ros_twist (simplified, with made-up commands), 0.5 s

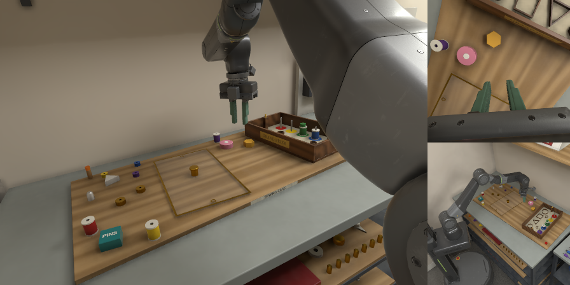R 741 112 138, 0 0 -100, -50 -86 0, 27. Base. Camera -32 171 381, 93 4 -38, 1 -100 -9

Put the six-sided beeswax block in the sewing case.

twist: {linear: {x: 0.127, y: -0.062, z: -0.085}, angular: {x: 0.01, y: 0.00, z: -0.08}}
gripper: {position: 0.048}
cmd_vel: {linear: {x: 0.000, y: 0.000}, angular: {z: 0.000}}
